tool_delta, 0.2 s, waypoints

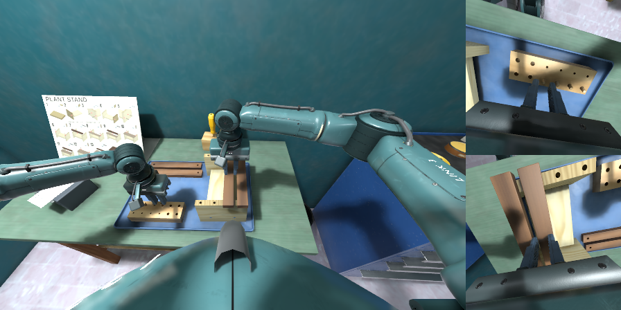R -8 404 330, 1 100 0, -100 1 1, 20. L -251 485 264, 1 100 0, -100 1 3, 20. Base. Head 0 45. Camera 559, 0 71 71, 100 0 0

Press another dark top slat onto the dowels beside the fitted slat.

R507482469500500500530 L500500513
